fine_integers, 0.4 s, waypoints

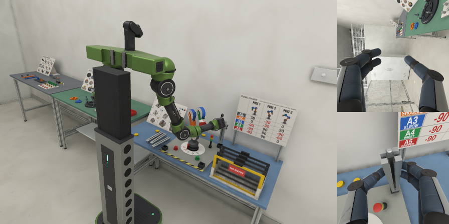R 731 -416 1021, 85 -16 -51, -17 -99 3, 23, tips 0 -21 144, 12 18 146, -12 20 146. L 181 660 1176, 22 97 -7, -2 -7 -100, 49, tips 0 34 146, 12 -33 146, -12 -32 146. Base. Camera -854 -928 1842, 75 52 -41, 59 -80 6
73094,-41556,102114,26352,-2014,14967,2262,0,-2101,14438,1151,1781,14587,-1151,1961,14572,18103,65968,117576,-16356,1848,-1677,4938,0,3396,14581,1152,-3254,14642,-1151,-3249,14644,0,0,0

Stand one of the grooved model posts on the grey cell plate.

73518,-41294,101825,26219,-1881,15076,739,0,884,13079,1151,-589,13585,-1152,-981,13027,18027,65956,117597,-16364,1843,-1681,4924,0,3384,14536,1151,-3283,14645,-1152,-3277,14646,0,-6,0
